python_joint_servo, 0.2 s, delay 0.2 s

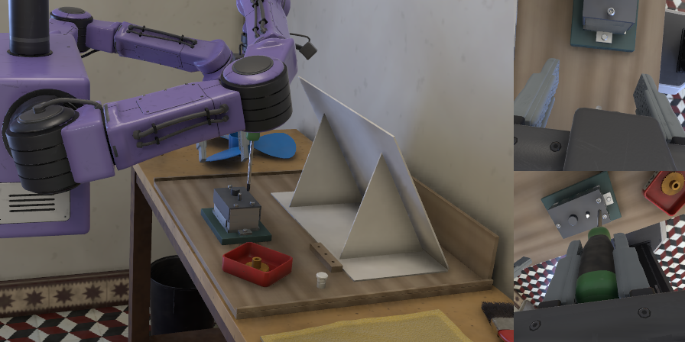R joints 104 5 100 81 -31 -128 -48, 444 70 1071, -1 1 -100, -13 -99 -1, 30. L joints 110 80 67 115 -35 -80 -42, 436 245 938, -1 -57 -82, -100 2 0, 78. Torso joints 710. Base. Camera 29 -1315 1486, 28 90 -34, 96 -27 7
right.servo_j([1.815, 0.091, 1.740, 1.413, -0.546, -2.239, -0.846])
right.gripper.move(0.030)
left.servo_j([1.912, 1.399, 1.161, 2.010, -0.613, -1.389, -0.732])
left.gripper.move(0.078)
torso.move(0.710)
base.move(0.000, 0.000, 0.000)

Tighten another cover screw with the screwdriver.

right.servo_j([1.665, 0.040, 1.914, 1.382, -0.557, -2.492, -1.556])
right.gripper.move(0.000)
left.servo_j([1.908, 1.399, 1.159, 2.009, -0.615, -1.385, -0.736])
torso.move(0.711)
